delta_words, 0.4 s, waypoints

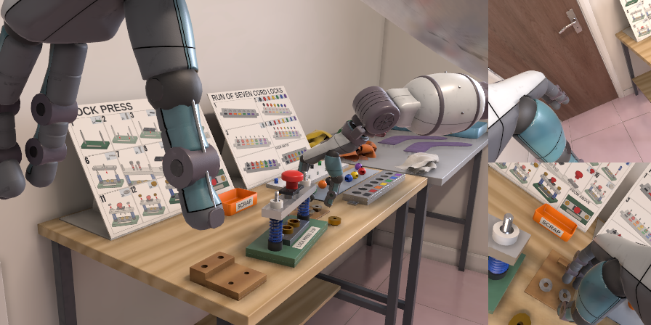R 188 346 1043, 0 100 0, -82 0 57, 32, tips 22 32 153, 33 84 155, 9 85 155. L -86 81 269, 0 100 0, 88 0 -47, 119, tips 22 14 152, 30 -130 154, 6 -130 154. Base. Camera 387, 0 24 97, 100 -2 0

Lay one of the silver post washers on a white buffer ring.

R left 2 down 17 away 1 close 16t500507500i500491500m500492500 L right 0 B500500500
